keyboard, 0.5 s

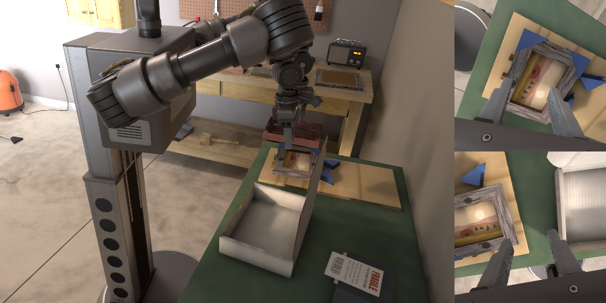R 209 471 882, 17 98 -5, -30 0 -95, 45. L 251 486 1069, 0 100 -1, 100 0 -8, 46. Base. Camera 1525, 2 50 86, 100 -4 0

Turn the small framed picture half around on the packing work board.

R> a25 f75 s41 L> a28 f80 s29 e9
